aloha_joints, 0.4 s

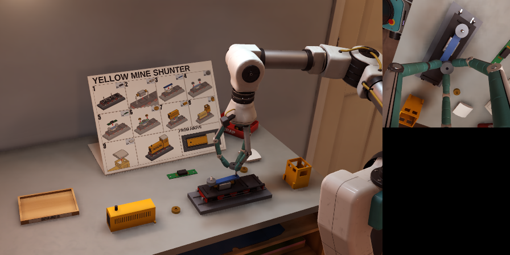R joints 109 29 -91 99 -79 93 -101, 491 -14 110, 1 1 -100, 99 -15 1, 22, tips 0 -16 199, 16 9 199, -15 9 199. Torso joints 264. Camera -419 768 878, 72 -50 -48, -54 -84 5
[1.906, 0.500, -1.592, 1.726, -1.376, 1.619, -1.762, 0.12, 0.000, -0.016, 0.199, 0.016, 0.009, 0.199, -0.015, 0.009, 0.199, 0.264]

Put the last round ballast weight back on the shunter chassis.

[1.901, 0.514, -1.598, 1.755, -1.374, 1.615, -1.748, 0.04, 0.000, -0.010, 0.197, 0.009, 0.005, 0.197, -0.007, 0.006, 0.197, 0.264]
